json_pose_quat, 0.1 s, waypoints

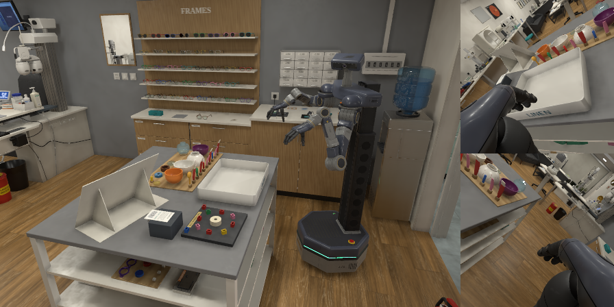R 430 -269 1051, 15 -2 -99, 98 -10 15, 96, tips 15 -12 123, 21 106 124, 4 106 125, -13 107 122, -28 104 102. L 415 288 1064, 22 3 -98, -96 -17 -22, 96, tips 15 12 123, 21 -106 124, 4 -106 125, -13 -107 122, -28 -104 102. Base. Camera 831 1963 1688, -2 -93 -38, -100 3 -2
{"right": {"position": [0.430, -0.269, 1.051], "rotation": [0.056, 0.739, 0.669, 0.049], "gripper": 0.096, "thumb": [0.015, -0.012, 0.123], "index": [0.021, 0.106, 0.124], "middle": [0.004, 0.106, 0.125], "ring": [-0.013, 0.107, 0.122], "little": [-0.028, 0.104, 0.102]}, "left": {"position": [0.415, 0.288, 1.064], "rotation": [0.083, -0.760, 0.641, -0.074], "gripper": 0.096, "thumb": [0.015, 0.012, 0.123], "index": [0.021, -0.106, 0.124], "middle": [0.004, -0.106, 0.125], "ring": [-0.013, -0.107, 0.122], "little": [-0.028, -0.104, 0.102]}, "base": [0.000, 0.000, 0.000]}

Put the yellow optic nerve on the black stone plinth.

{"right": {"position": [0.431, -0.268, 1.050], "rotation": [0.055, 0.737, 0.672, 0.047]}, "left": {"position": [0.417, 0.288, 1.063], "rotation": [0.081, -0.762, 0.639, -0.073]}, "base": [0.054, -0.080, 0.117]}
